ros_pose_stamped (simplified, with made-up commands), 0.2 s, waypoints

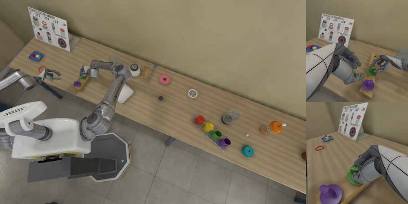R 676 8 88, -5 63 -78, 100 9 1, 8, tips 17 39 134, 25 63 135, 6 62 135, -11 44 69. L 595 137 223, 9 -63 -77, -99 -13 0, 20, tips 16 -33 134, 25 -69 135, 7 -69 135, -11 -43 71. Base. Camera -154 -489 1365, 35 -7 -93, -14 -99 2
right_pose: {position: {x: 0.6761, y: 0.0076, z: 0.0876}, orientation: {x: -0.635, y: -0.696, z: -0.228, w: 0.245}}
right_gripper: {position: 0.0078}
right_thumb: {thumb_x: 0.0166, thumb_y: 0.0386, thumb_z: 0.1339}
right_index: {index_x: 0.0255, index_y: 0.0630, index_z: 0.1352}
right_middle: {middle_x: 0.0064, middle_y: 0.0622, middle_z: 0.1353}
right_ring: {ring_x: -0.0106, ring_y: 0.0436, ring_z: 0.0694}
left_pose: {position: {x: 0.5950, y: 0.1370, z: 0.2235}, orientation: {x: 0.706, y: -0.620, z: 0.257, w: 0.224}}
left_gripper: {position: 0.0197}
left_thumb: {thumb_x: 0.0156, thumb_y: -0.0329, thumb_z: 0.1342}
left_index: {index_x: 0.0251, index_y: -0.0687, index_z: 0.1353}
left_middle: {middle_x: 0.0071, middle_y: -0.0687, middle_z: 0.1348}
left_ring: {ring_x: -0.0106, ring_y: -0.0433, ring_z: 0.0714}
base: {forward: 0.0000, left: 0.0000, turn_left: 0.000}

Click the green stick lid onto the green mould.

right_pose: {position: {x: 0.6760, y: 0.0072, z: 0.0957}, orientation: {x: -0.638, y: -0.691, z: -0.230, w: 0.250}}
right_gripper: {position: 0.0000}
right_thumb: {thumb_x: 0.0194, thumb_y: 0.0684, thumb_z: 0.1203}
right_index: {index_x: 0.0225, index_y: 0.0490, index_z: 0.1292}
right_middle: {middle_x: 0.0055, middle_y: 0.0462, middle_z: 0.1273}
right_ring: {ring_x: -0.0106, ring_y: 0.0436, ring_z: 0.0664}
left_pose: {position: {x: 0.5951, y: 0.1370, z: 0.2234}, orientation: {x: 0.705, y: -0.621, z: 0.260, w: 0.223}}
left_thumb: {thumb_x: 0.0156, thumb_y: -0.0322, thumb_z: 0.1343}
left_index: {index_x: 0.0250, index_y: -0.0683, index_z: 0.1353}
left_middle: {middle_x: 0.0074, middle_y: -0.0687, middle_z: 0.1348}
left_ring: {ring_x: -0.0106, ring_y: -0.0434, ring_z: 0.0708}
base: {forward: 0.0001, left: 0.0006, turn_left: 0.001}
